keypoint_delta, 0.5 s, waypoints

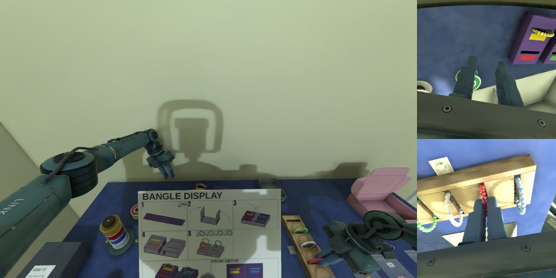R 359 550 182, -38 93 -2, 4 -1 -100, 5. L -188 490 482, 33 93 -16, 91 -36 -20, 26. Base. Camera 603, 0 51 86, 100 0 0

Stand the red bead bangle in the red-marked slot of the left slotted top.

R499439521501500496501500505 L500501501 B500500500
